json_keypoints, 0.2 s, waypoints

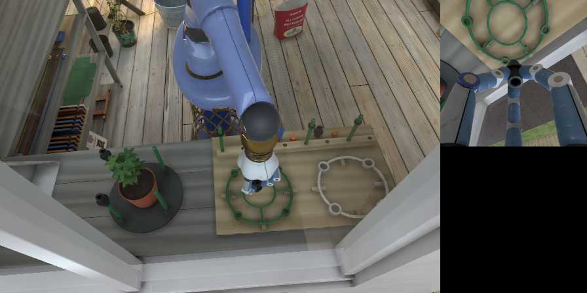R 593 120 194, 1 0 -100, 93 35 1, 14, tips 0 -13 146, 14 9 146, -13 8 146. Base. Camera 920 60 887, -54 -3 -84, 5 100 -7
{"arm": {"points": [592.4, 119.6, 314.2, 577.2, 114.0, 194.1, 609.3, 126.2, 194.4], "thumb": [0.0, -13.5, 146.2], "index": [14.5, 8.6, 146.3], "middle": [-13.1, 7.8, 146.1]}, "base": [0.0, 0.0, 0.000]}

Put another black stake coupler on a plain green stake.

{"arm": {"points": [590.4, 76.7, 343.1, 580.8, 73.7, 223.1, 599.8, 80.1, 223.1], "thumb": [0.0, -3.3, 140.9], "index": [0.4, 0.6, 138.8], "middle": [-0.4, 0.1, 138.9]}, "base": [0.1, -0.1, 0.000]}
